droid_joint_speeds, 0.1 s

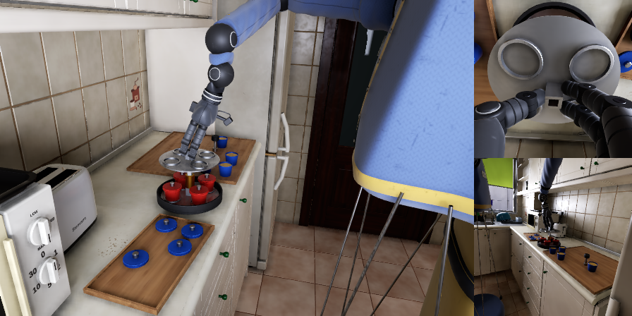R joints 99 37 -115 126 -63 -25 72, 672 -115 1072, 34 9 -94, -23 97 1, 18, tips 0 -20 177, 15 20 178, -15 20 178. Torso joints 903. Base. Camera 156 759 1462, 35 -86 -38, -92 -39 4

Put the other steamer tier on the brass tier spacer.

[-0.06, -0.01, -0.01, -0.03, 0.03, -0.06, -0.03, 0.98, 0.000, 0.000, 0.000, 0.000, 0.000, 0.000, 0.000, 0.000, 0.000, 0.000, 0.000, 0.000, 0.00]
